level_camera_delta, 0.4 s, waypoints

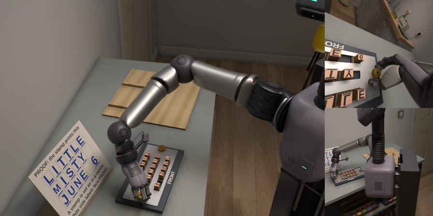R -66 899 753, 0 100 1, 50 1 -86, 32, tips 13 17 104, 20 61 105, 5 62 105, -8 34 55. Base. Camera 935, 0 61 80, 100 0 0

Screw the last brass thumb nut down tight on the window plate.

R498499496500380500499t499501500i500500501m501500501r500500499 B500500500
